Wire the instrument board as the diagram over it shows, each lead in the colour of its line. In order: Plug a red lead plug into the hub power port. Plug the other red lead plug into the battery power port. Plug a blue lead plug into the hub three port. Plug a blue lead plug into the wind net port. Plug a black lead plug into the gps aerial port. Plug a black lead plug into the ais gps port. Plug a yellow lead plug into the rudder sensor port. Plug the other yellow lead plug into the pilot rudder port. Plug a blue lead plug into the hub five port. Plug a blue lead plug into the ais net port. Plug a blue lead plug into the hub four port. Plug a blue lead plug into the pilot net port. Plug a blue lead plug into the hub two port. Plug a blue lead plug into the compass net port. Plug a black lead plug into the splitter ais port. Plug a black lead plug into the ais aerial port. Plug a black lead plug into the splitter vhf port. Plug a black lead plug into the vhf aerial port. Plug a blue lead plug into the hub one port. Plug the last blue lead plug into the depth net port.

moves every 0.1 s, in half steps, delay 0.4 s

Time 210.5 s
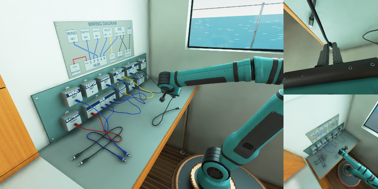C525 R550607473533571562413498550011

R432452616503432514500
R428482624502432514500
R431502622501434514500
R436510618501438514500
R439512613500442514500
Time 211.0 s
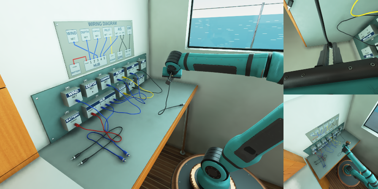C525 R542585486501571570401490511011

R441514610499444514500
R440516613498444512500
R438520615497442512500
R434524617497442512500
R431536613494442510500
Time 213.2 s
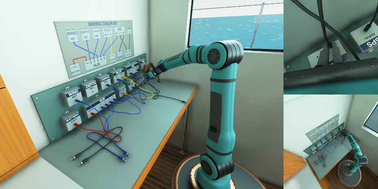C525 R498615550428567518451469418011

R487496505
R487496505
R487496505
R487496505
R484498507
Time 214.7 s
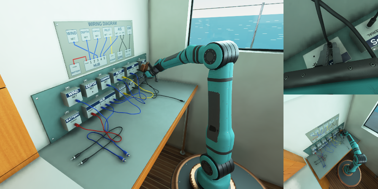C525 R493615553428567517451469418011

hold
hold
hold
R502496496499498498500
R501496497501498497512
hold
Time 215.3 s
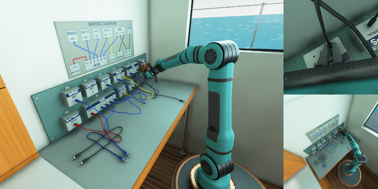C525 R493615552427566519451469419011

hold
R499498498499498498500
R502496496
R523478491
R550458482
R577436468502506499500
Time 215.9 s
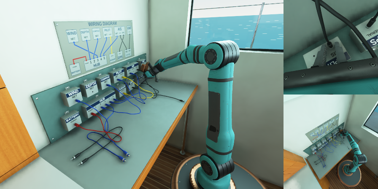C525 R493615552428567518451470418023

R596424457503510498500
R604424445505518497500
R607430438508526495500
R607438430509532492500
R607444422510536490500
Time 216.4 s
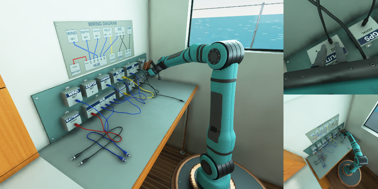C525 R499610551428567518451469418023

R607450417511540489500
R606452414511542488500
R606454414510544487500
R607454414509546487500
R608454412510546485500
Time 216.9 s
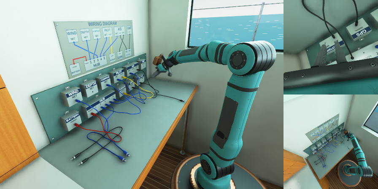C525 R522596537436569535435476428023

R609452410509546484500
R610452411508544484500
R611452412504544484500
R613452414503540484500
R611454415503538486500
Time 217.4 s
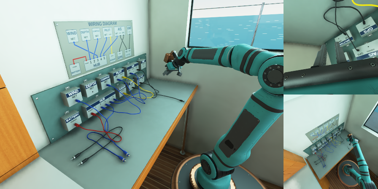C525 R543587520456570556414487450023

R599460423502530488500
R582466438502524492500
R552478461499514494500
hold
R509496494
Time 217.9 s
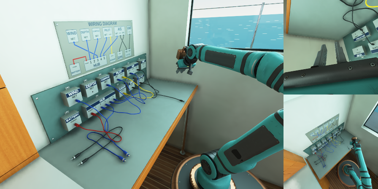C525 R565578502481571568403497476023

hold
hold
R496510499500516500500
R492522499500532500500
R486534498498550500500
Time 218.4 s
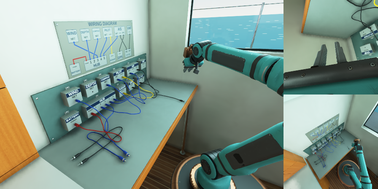C525 R573574496489571569401500484023

R486538499498560500500
R484540500498568500500
R486538499498570500500
R486536498498572500500
R487534497498572500500
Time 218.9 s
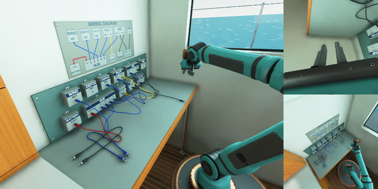C525 R572578495501572570400500501023

R489534498498572501500
R490534498498572501500
R491534496497572502500
R490534497497572502500
R492534497497572503500
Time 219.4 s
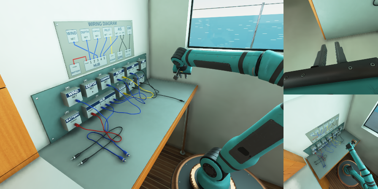C525 R569586495533573560412500547023

R491534498497572503500
R492532497498572503500
R493534496498572503500
R493534497499572502500
R493536495499572502500
